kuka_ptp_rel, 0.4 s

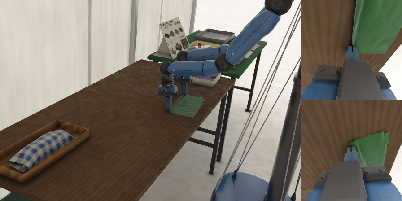R joints -18 28 49 3 -87 109, 527 -60 822, -17 1 -99, -99 3 17, 2. L joints -3 25 54 0 -90 -89, 534 190 821, -17 1 -98, -98 3 17, 2. Torso joints 782. Base. Camera -31 1911 1632, 34 -85 -40, -92 -39 7

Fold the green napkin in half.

R: PTP_REL {A1 0.47, A2 3.01, A3 -4.92, A4 -0.08, A5 1.96, A6 -0.58}
R: GRIP(42.0)
L: PTP_REL {A1 -0.02, A2 3.34, A3 -5.28, A4 -0.09, A5 1.56, A6 0.05}
L: GRIP(41.8)
